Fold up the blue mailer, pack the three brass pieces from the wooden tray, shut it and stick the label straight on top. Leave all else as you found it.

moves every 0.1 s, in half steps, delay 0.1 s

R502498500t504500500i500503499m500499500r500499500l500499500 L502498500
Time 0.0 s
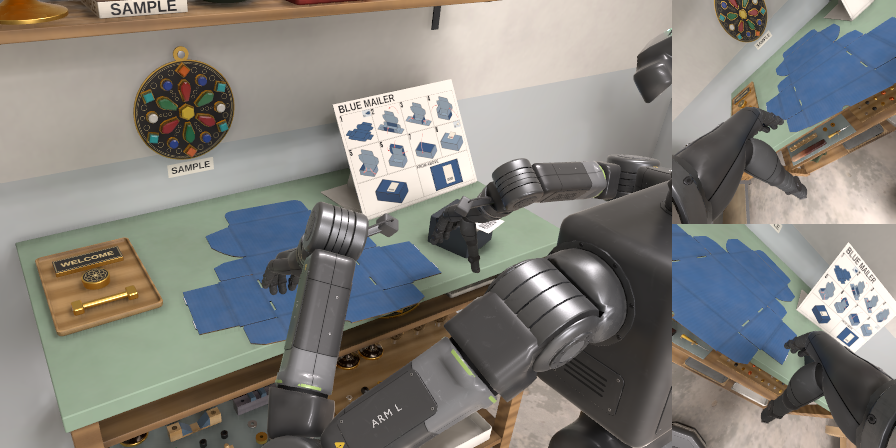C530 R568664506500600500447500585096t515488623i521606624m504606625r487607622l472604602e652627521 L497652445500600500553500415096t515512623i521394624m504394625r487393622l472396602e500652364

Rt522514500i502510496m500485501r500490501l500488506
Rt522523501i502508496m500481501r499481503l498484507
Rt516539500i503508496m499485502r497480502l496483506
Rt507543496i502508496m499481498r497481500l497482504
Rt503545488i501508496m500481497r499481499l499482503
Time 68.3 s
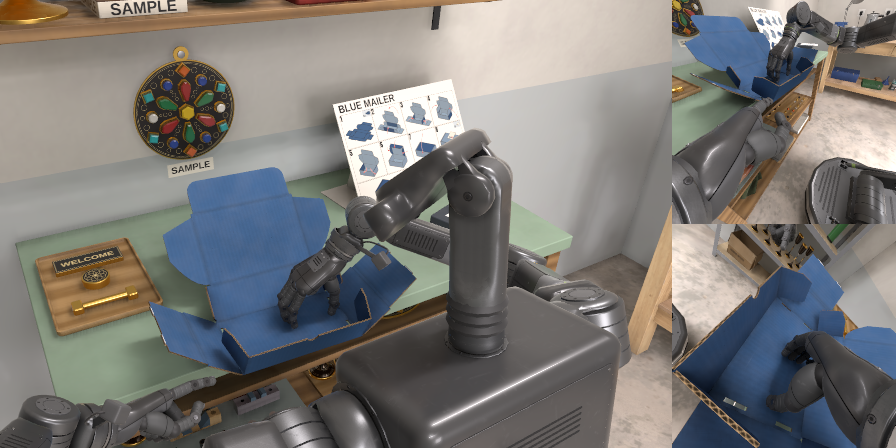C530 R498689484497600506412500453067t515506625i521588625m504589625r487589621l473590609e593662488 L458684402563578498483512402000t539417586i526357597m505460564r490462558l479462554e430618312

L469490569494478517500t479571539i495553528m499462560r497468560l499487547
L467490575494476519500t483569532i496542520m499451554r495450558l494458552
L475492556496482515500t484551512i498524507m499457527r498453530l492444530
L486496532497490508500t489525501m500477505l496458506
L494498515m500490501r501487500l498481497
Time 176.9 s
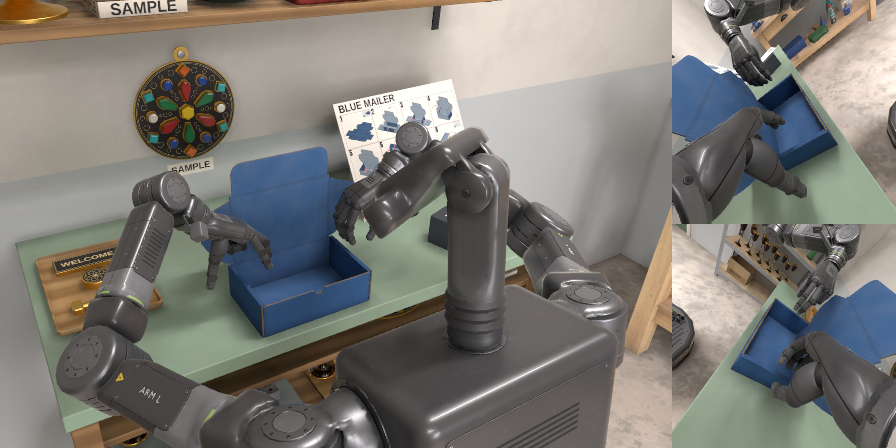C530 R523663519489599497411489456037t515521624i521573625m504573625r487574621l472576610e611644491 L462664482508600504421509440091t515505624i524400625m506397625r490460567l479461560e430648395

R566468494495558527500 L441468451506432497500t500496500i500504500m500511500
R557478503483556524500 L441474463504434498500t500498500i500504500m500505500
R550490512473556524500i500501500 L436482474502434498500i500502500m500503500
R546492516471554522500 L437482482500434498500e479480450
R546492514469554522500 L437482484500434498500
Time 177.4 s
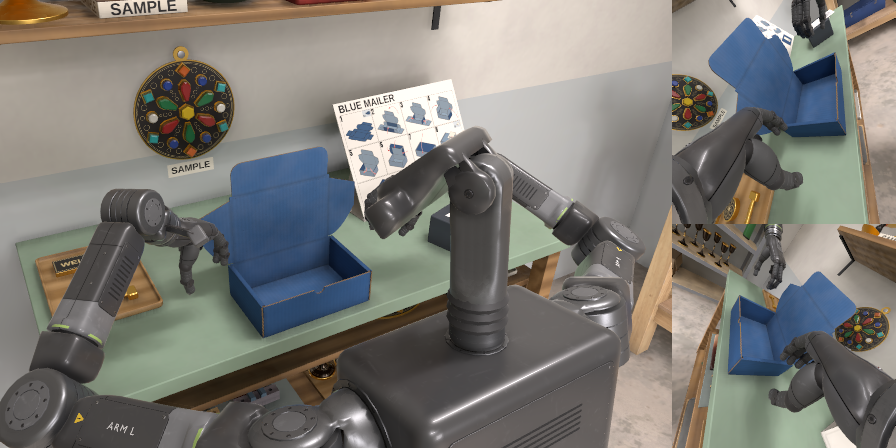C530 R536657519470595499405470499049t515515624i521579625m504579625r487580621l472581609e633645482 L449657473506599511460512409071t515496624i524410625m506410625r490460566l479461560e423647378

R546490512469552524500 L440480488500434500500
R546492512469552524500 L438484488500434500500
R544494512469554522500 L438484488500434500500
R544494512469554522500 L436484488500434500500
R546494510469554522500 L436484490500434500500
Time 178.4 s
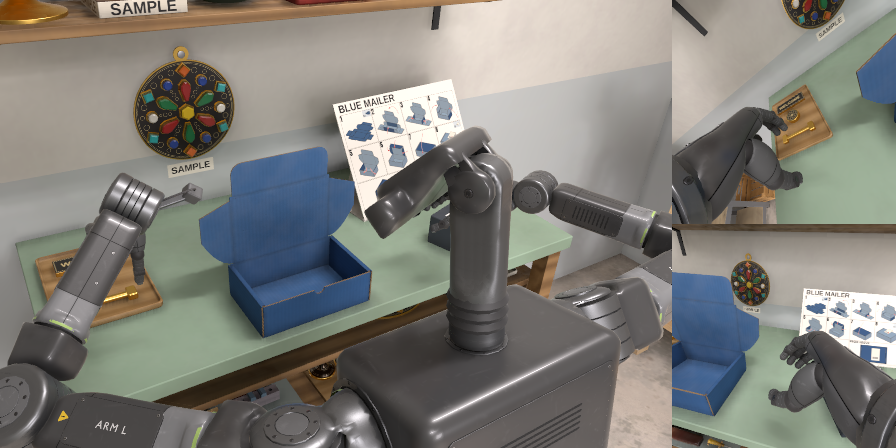C530 R558653526430572501469469590050t515514624i521579625m504579625r487580621l472581609e663629456 L417650468493599511566513426070t515496624i524411625m506410625r490460566l479461560e420639375

R541492509469554522500
R541490509469554522500e515492476
R539490509469550522500e510496483
R537490507473546522500
R527494505480534515500
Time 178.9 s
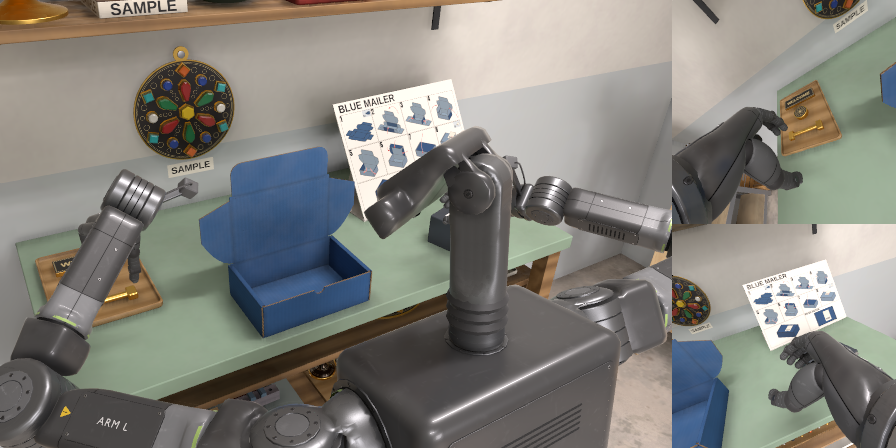C530 R568651529421559517516493599050t515514624i521579625m504579625r487580621l472581609e666625450 L416650468492599510569513429070t515496624i524411625m506410625r490460566l479461560e420639375

hold
R502498500 L500498498
R498498498500500500500
hold
hold
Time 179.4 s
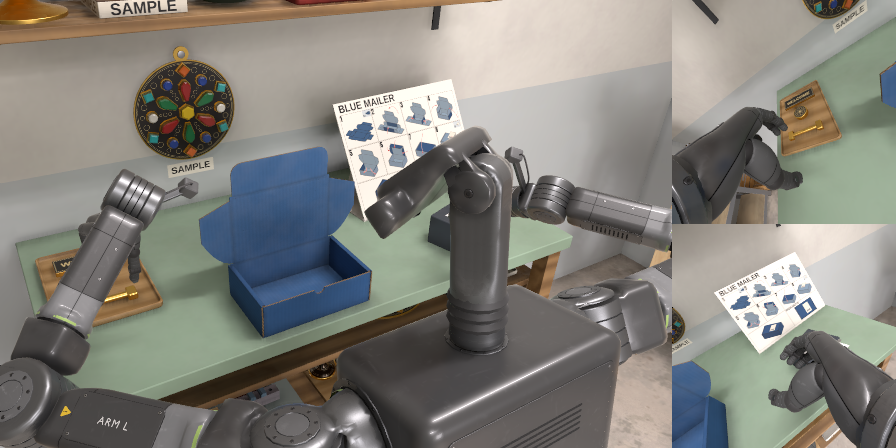C530 R571651530421557522527501596050t515514624i521579625m504579625r487580621l472581609e666625450 L416650468492599510569513429070t515496624i524411625m506410625r490460566l479461560e420639375

hold
hold
B502504496
B506514486
B512528472
B519540459
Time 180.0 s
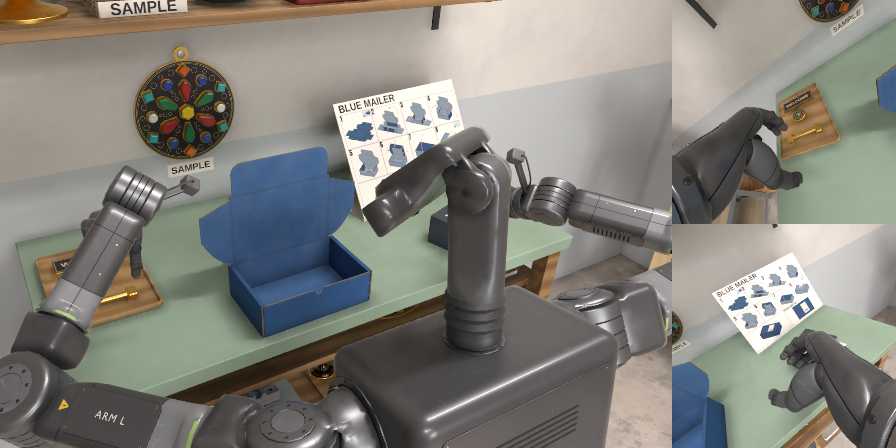C530 R572651529421557524529501596050t515514624i521579625m504579625r487580621l472581609e665625448 L416649471492599511567513427070t515496624i524411625m506410625r490460566l479461560e418639377

B524550450
B527555445
B526555445
B525552447
B521544454
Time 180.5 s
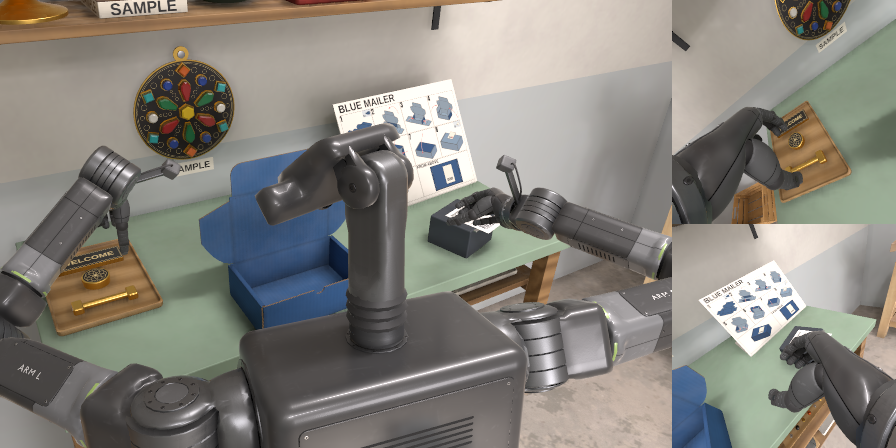C530 R570651521428557539548500588050t515514624i521579625m504579625r487580621l472581609e646625421 L405650495495599512551513415070t515496624i524411625m506410625r490460566l479461560e389639404

B517534465
B510522478
hold
hold
hold
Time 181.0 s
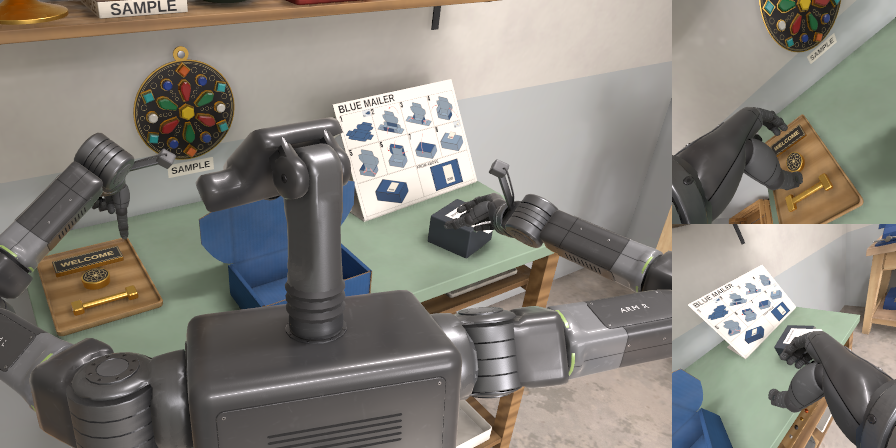C530 R570651518431557544554500584050t515514624i521579625m504579625r487580621l472581609e638625413 L403650504496599512545512411070t515496624i524411625m506410625r490460566l479461560e381639415

hold
hold
hold
hold
hold
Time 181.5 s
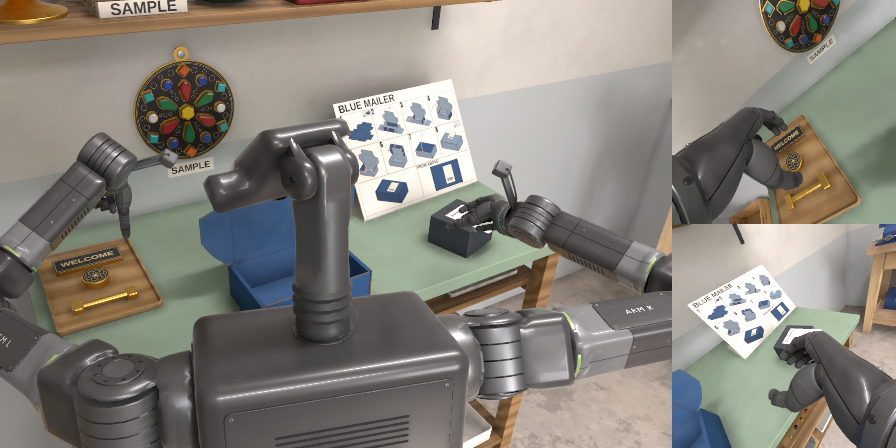C530 R570651518431557544554501584050t515514624i521579625m504579625r487580621l472581609e638625413 L404650504496599512545513412070t515496624i524411625m506410625r490460566l479461560e381639414

hold
hold
hold
L478512503496520501500
L459526507494540499500
L445536511492550499500
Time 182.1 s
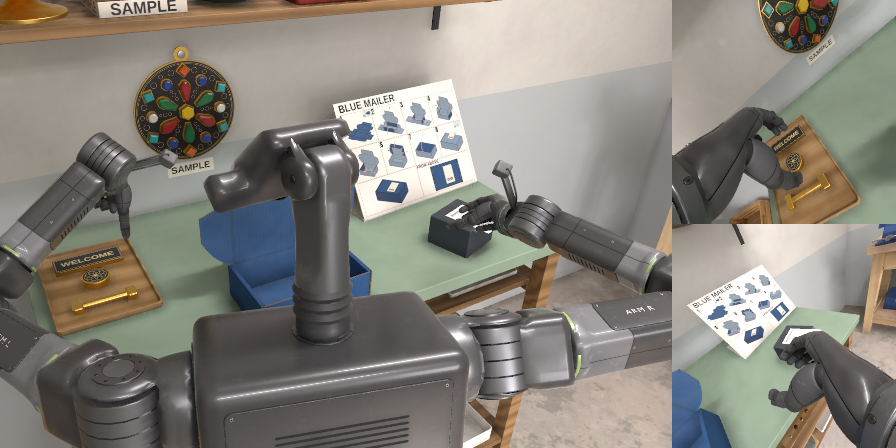C530 R571651518431557544554501584050t515514624i521579625m504579625r487580621l472581609e638625413 L402651505496599511537511408070t515496624i524411625m506410625r490460566l479461560e380640412

L445536511492550499500
L447536511490550501500
L447538511492552501500
L451546512492550501500
L453558510492546499500
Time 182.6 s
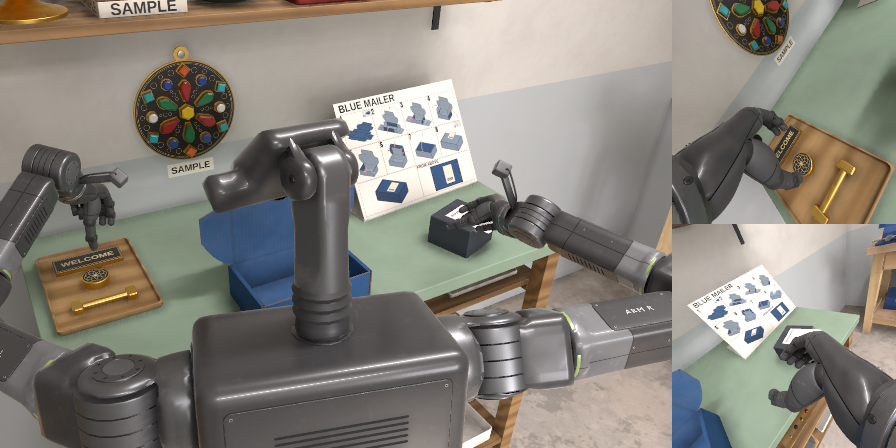C530 R571651518431557544554501584050t515514624i521579625m504579625r487580621l472581609e638625413 L389661507500600503495503400070t515496624i524411625m506410625r490460566l479461560e380643410

L471560506494530501500
L488552502
L498530498
L499512496
hold
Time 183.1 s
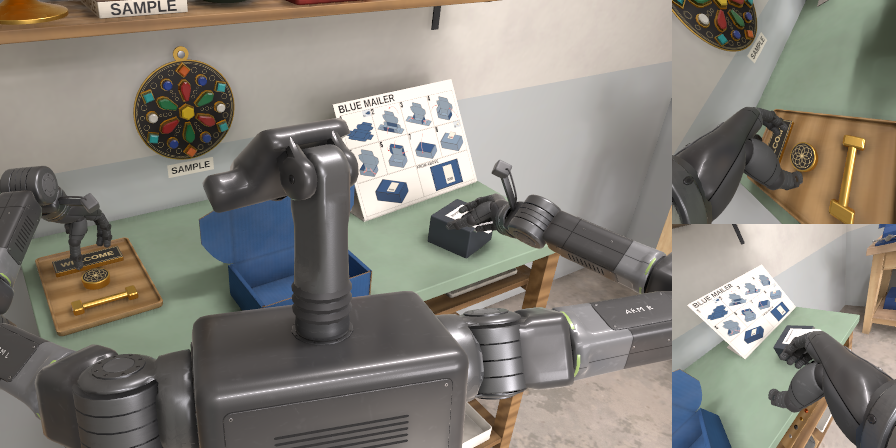C530 R571651518431557544554501584050t515514624i521579625m504579625r487580621l472581609e638625413 L384673509500600500478500403070t515496624i524411625m506410625r490460566l479461560e381646412

hold
hold
L500522498500492500500
L501546496500484500500
L501562494500486500500
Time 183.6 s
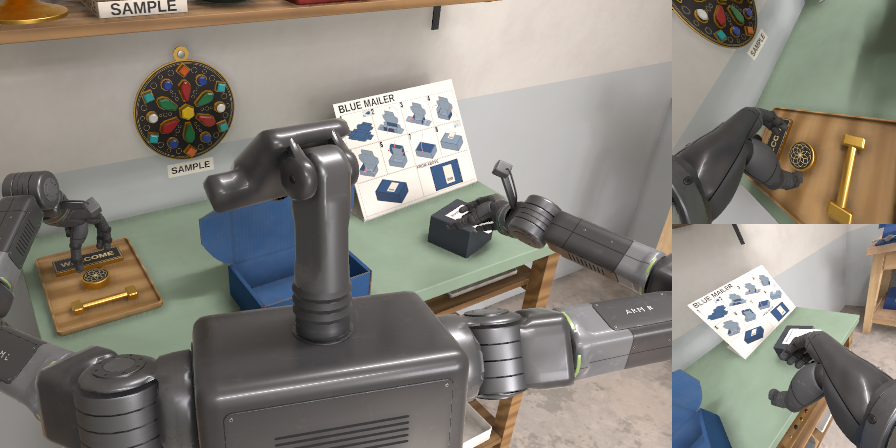C530 R571651518431557544554501584050t515514624i521579625m504579625r487580621l472581609e638625413 L384676509500600500481500402070t515496624i524411625m506410625r490460566l479461560e381647411

L501556496502492500500e496520484
L500544498
L500530498
L500516498
hold
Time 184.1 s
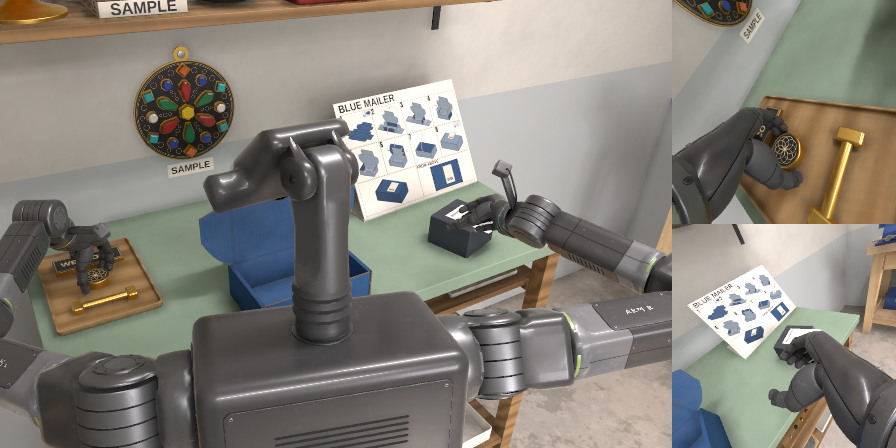C530 R571651518431557544554501584050t515514624i521579625m504579625r487580621l472581609e638625413 L384688508500600500486500401070t515496624i524411625m506411625r490460566l479461560e380652408

hold
L500500498t500494500i500505500m500505500
hold
Li500505500m500505500
Lt500495500i500505500m500505500
Lt500495500i500505500m500505500
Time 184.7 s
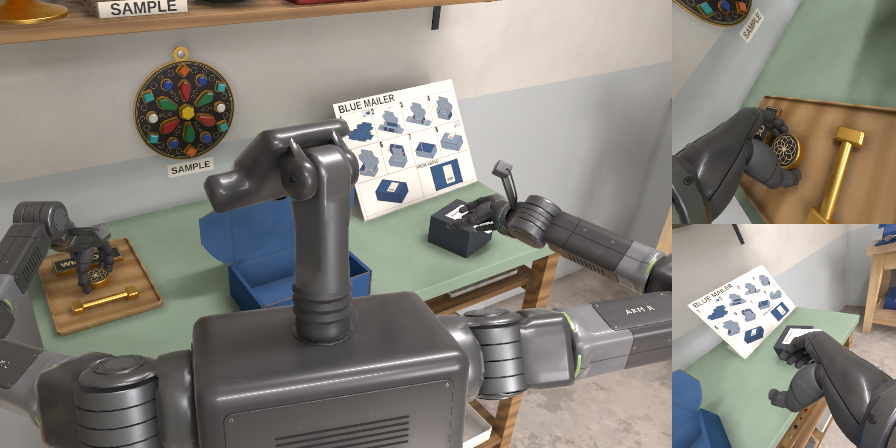C530 R571651518431557544554501584050t515514624i521579625m504579625r487580621l472581609e638625413 L384688508500600500486500401061t515491624i524416625m506414625r490460566l479461560e380652408

Lt500495500i500505500m500505500
Lt500495500i500505500m500505500
Li500505500m500505500
Lt500501500i500501500m500505500
Lt500492500i500503500m500503500r500500499l500500499
Lt501482498i499507499m500506499r500500497l500500497
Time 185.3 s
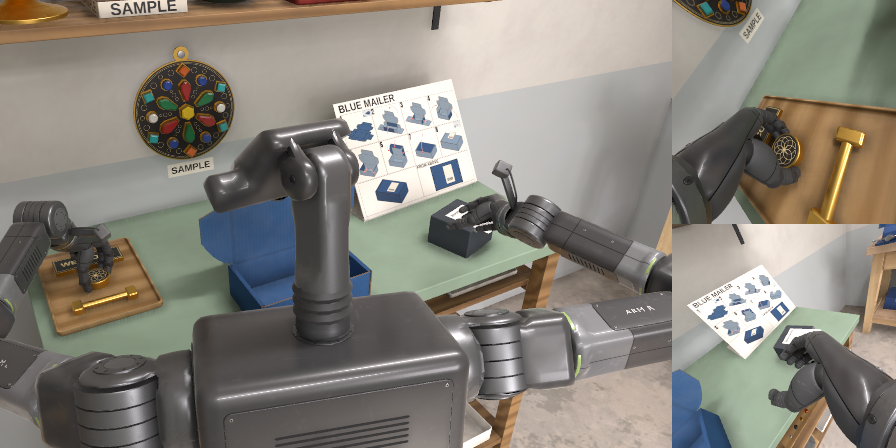C530 R571651518431557544554501584050t515514624i521579625m504579625r487580621l472581609e638625413 L384688508500600500486500401051t515488624i524422625m506422625r490460566l479461559e380652408

Lt501474495i499511498m500509497
L500492498m500510497r500500497l501500497
L500476498t501475495i499513498m500512497r500500497
L500448500t501477496r500500497l501499498
L500414498r500500497l500500498
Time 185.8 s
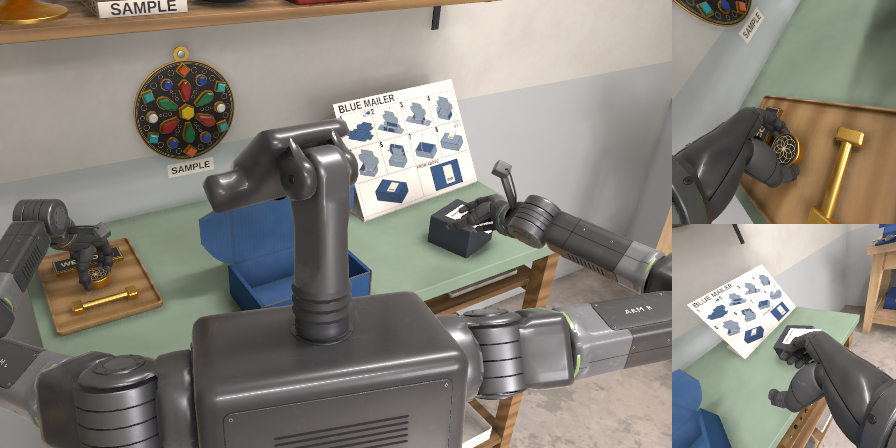C530 R570651518431557544554501584050t515514624i521579625m504579625r487580621l472581609e638625413 L384685508500600500486500401048t515485624i524422625m506422625r490460561l479461555e380651408

L507396491500496500500
L522394481500490500500t502476495r500499497l500500498
L544416466502482500500
L568448447504470501500
L584476433504462501500r500499498l500499499e478494458
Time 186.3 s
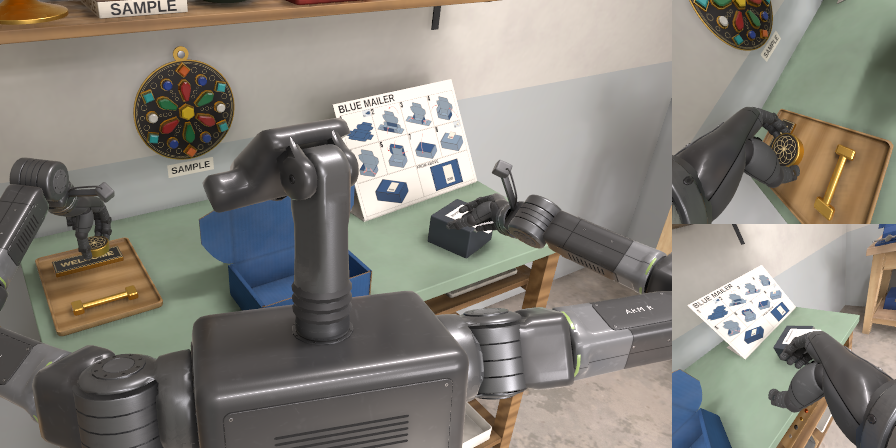C530 R571651518431557544554501584050t515514624i521579625m504579625r487580621l472581609e638625413 L390665504500600501495501400048t515485624i524423625m506422625r490459558l479460553e379644408

L591492428504460499500
L594496429504460499500
L594498429502458500500r499499499l500499499
L596498431502458500500
L596498433502460500500
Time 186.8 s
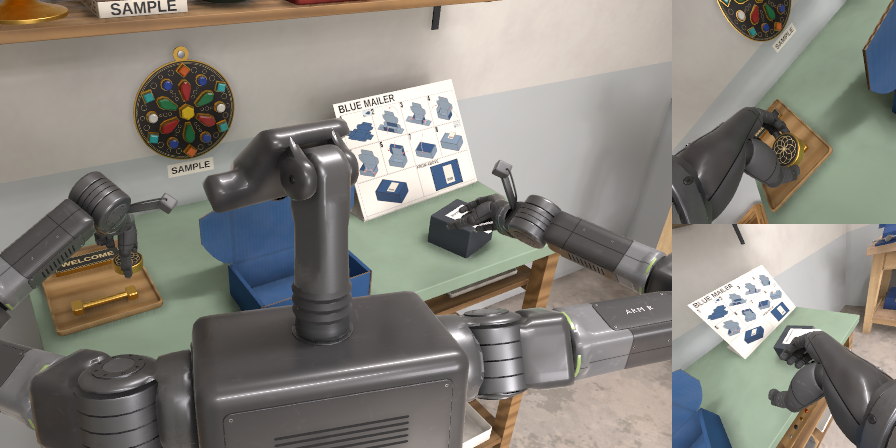C530 R570651518431557544554501584050t515514624i521579625m504579625r487580621l472581609e638625413 L413663487498600504530505405048t515485624i524423625m506422625r490458556l478459551e375644402

L601498441502466500500e532500562
L609498454502472500500e540480577
L615500473500480500500e552456590
L620502493e560440593
L616502511e570432588
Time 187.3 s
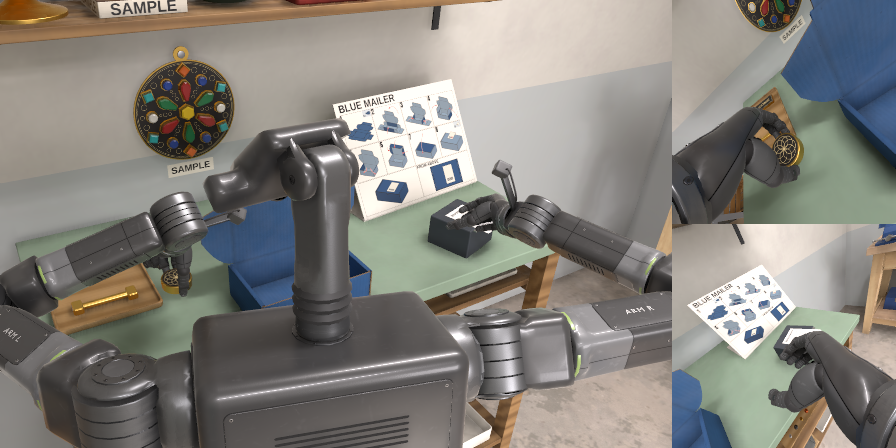C530 R571651518431557544554501584050t515514624i521579625m504579625r487580621l472581609e638625413 L442664476496600506552507415048t516485624i524423625m506422625r490458556l478459551e387638422

L612500526498500498500e577426581
L604498537e582422570
L599498546496502497500e584422560
L593498550496502497500e585430549
L592496555496502497500e591452547
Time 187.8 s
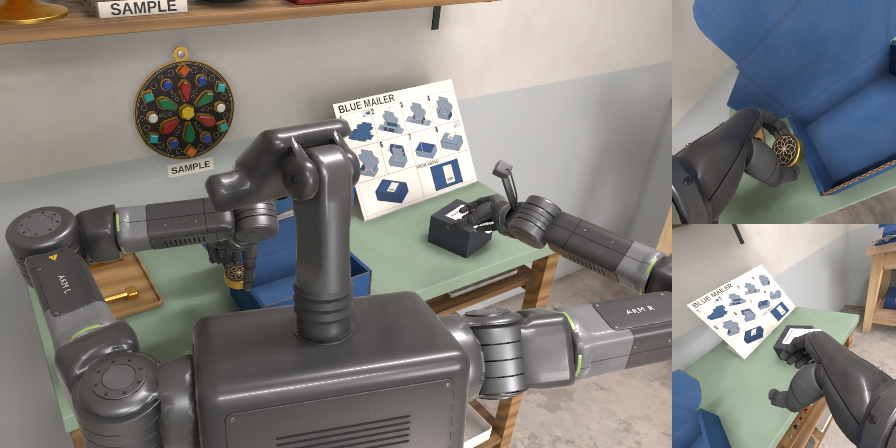C530 R571651518431557544554501584050t515514624i521579625m504579625r487580621l472581609e638625413 L466665485497600503552504415048t516485624i524423625m506422625r490458556l478459551e403623436

L592498555498502496500e594480544
L592498555498502496500e594500540
L592498553498502496500e597504536
L592498553496502497500e599506530
L592498553496502497500e602506523
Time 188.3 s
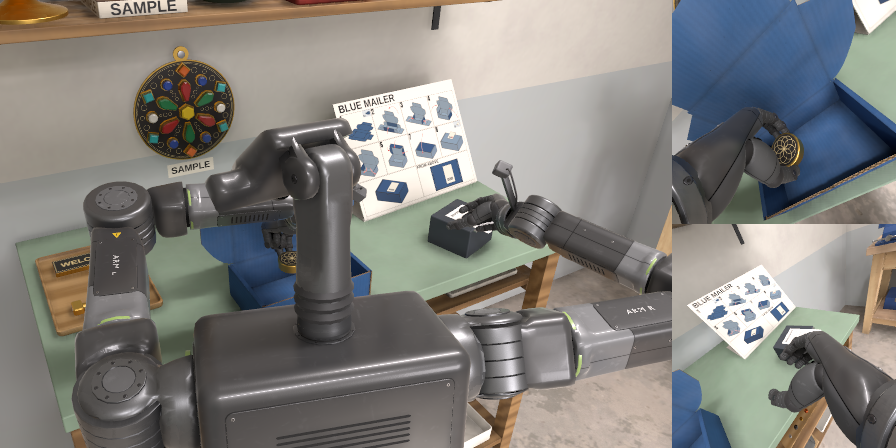C530 R571651518431557544554501584050t515514624i521579625m504579625r487580621l472581609e638625413 L492666500500600499551499414048t516485624i524423625m506422625r490458556l478459551e431618448

L592496555498502496500e607506516
L572498541499502496500e588508511
L537496519e547504504
hold
hold
